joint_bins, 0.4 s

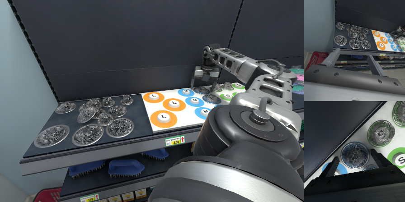R joints 95 107 -88 62 -99 87 -150, 185 -763 1046, 5 -17 -98, -97 -26 0, 97. L joints 96 44 -66 129 -93 59 38, 374 -5 1247, 38 -73 -57, -84 -53 12, 83. Torso joints 479. Base. Head -58 33. Camera 87 -76 1373, 45 -71 -54, -85 -53 0

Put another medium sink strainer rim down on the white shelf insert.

126 127 140 130 124 137 129 224 128 128 128 128 128 128 128 193 128 128 128 128 128 128
